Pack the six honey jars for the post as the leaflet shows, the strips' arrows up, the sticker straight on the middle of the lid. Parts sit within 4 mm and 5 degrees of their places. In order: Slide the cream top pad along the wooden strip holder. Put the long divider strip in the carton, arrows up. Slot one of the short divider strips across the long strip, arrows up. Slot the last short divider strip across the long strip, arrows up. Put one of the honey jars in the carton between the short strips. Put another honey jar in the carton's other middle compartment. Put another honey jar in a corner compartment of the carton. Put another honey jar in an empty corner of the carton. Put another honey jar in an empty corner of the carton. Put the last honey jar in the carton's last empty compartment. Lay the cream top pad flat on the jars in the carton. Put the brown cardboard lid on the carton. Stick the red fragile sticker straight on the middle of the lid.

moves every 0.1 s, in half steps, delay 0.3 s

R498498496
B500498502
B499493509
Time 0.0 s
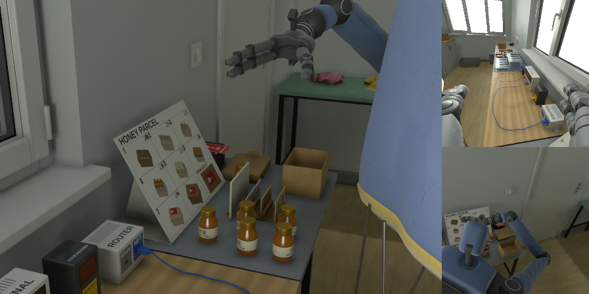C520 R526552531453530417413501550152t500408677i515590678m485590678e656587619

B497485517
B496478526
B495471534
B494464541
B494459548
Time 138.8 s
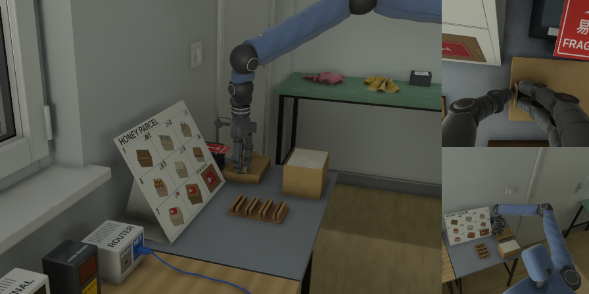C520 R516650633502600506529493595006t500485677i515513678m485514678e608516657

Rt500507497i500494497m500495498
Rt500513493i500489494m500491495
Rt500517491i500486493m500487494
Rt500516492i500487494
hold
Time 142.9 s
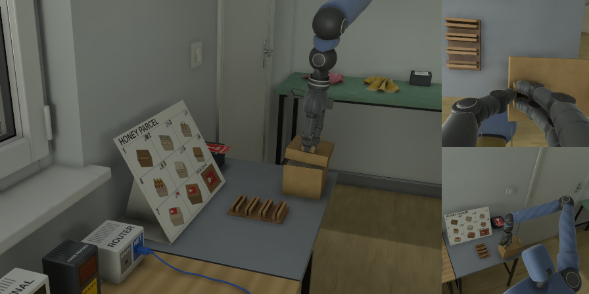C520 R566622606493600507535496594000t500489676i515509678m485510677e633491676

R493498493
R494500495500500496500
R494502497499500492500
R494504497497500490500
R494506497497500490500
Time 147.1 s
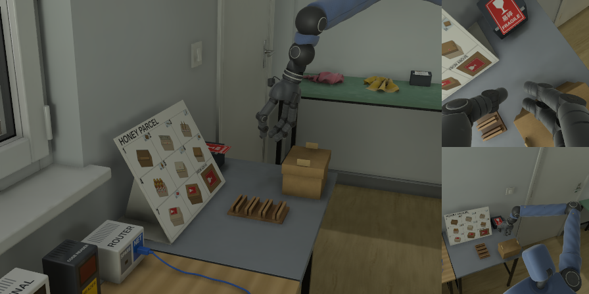C520 R537620628467594502581527552024t500476676i515522678m485523678e645501688

R462514534492530521500e516544516
R462514534492532521500e515542514
R462516534492532521500e513542512
R462514534492530521500e507542509
R462516534492530521500e509540507
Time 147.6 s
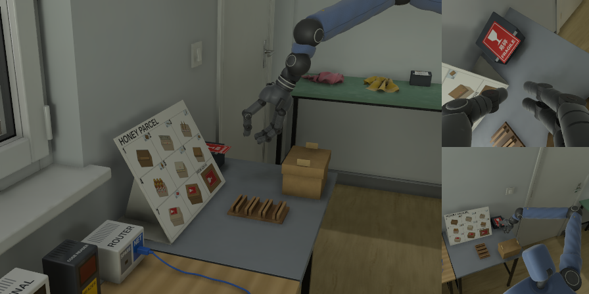C520 R526624639451587506585546524024t500476676i515522678m485523678e651510693

R462514534492532521500
R462514532492532521500
R462512530494530521500
R467512526494526519500
R476510517494518513500
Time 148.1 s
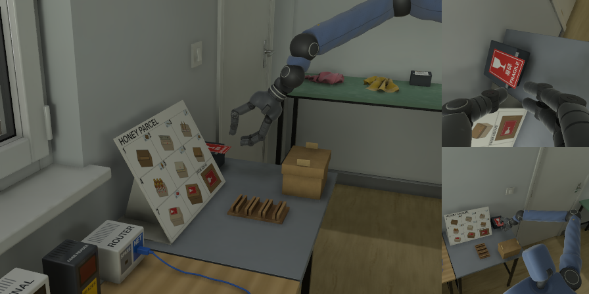C520 R515629650439578515578562494024t500476676i515522678m485523678e652520694

R487504509497512508500
R496500502500506504500
hold
R500496498
hold
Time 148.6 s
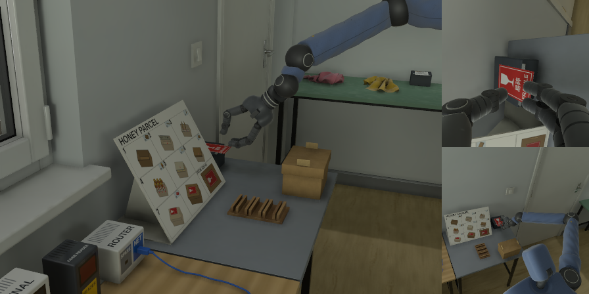C520 R508632656434571523567570476024t500476676i515522678m485523678e651528694

R500498498
R502508496
R504522496
R504534496
R500538496500502502500e492522497
R492528499
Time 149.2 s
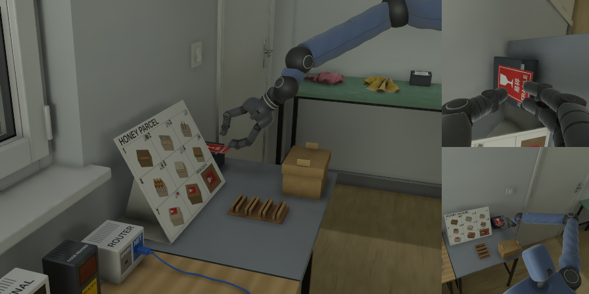C520 R508634656434571523567570476024t500476676i515522678m485523678e650529694

R479510504
R477498505
R479494504t500503500i500498500m500497500
Rt500503499i500497499m500498499
R500496498t500503500i500496500m500497500
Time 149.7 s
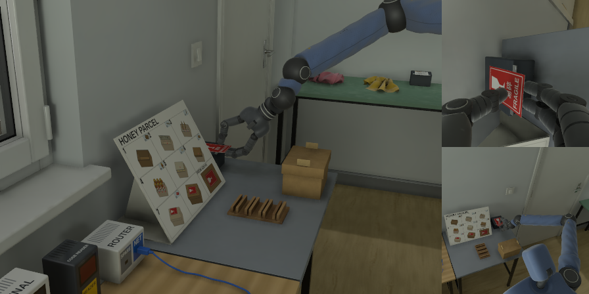C520 R505641658433571524566571476024t500476676i515522678m485523678e648533692

R506494497t500501500i500498500m500499500
R508492497t500503499i500497499m500497499
R506492497t500504500i500496500m500496500
R505494494i500495500
R505494494t500503501m500497501
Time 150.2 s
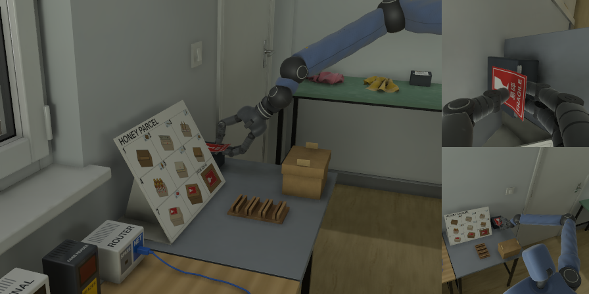C520 R503640658433571524566571476018t500479676i515519678m485520678e647533692

R506492497t500503501i500495500m500496501
R504492496t500504500i500495500m500496500
R504492496t500505500i500495500m500495500
Rt500505500i500495500m500494500
Rt500505500i500496500m500495500
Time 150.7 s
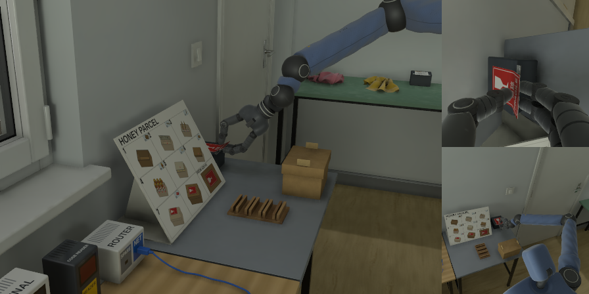C520 R505639658433570524566571476007t500484677i515513678m485515678e648533692

Rt500501499i500498499m500498499
Rt500504498i500496498m500497498
Rt500508496i500493497m500495497
Rt500509496i500493497m500494497
Rt500509496
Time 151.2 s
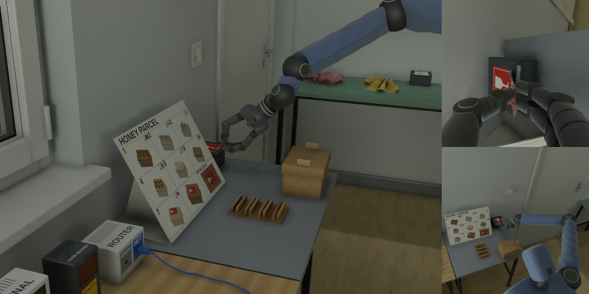C520 R505639658433571524566571476000t500488677i515508678m485509678e648532692

hold
Rm500495498
hold
R500490496
R496480498
R492468501
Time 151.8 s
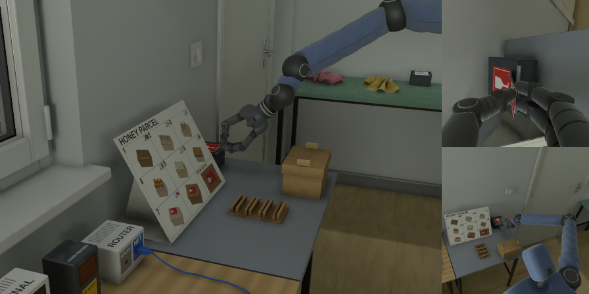C520 R505639658433571524566571476000t500490676i515507678m485509677e648532692

R488460503
R486456502e492478497
R490452501
R494442499
R500432498
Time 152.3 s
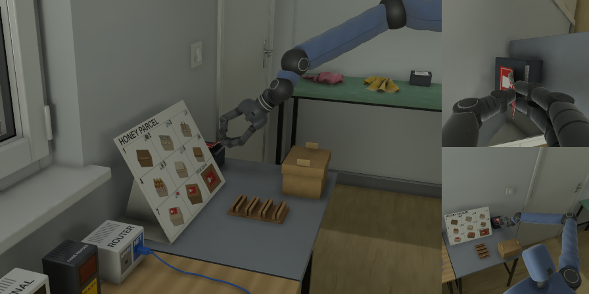C520 R503633658433570524566571476000t500490676i515507678m485509677e648530692

R508426497500494500500
R519422494500488502500
R531434490500480504500e555476529
R544460485497472506500e571486534
R550484484495468506500e584508538
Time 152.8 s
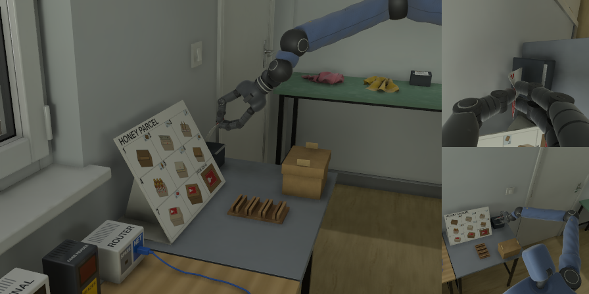C520 R502617658433570523566571477000t500490676i515507678m485509677e650521694

R554498484495466506500e588522536
R556506482495464507500e587528534
R557510480495462507500e583530530
R556508482495462507500e578524525
R557512480495462507500e574524519
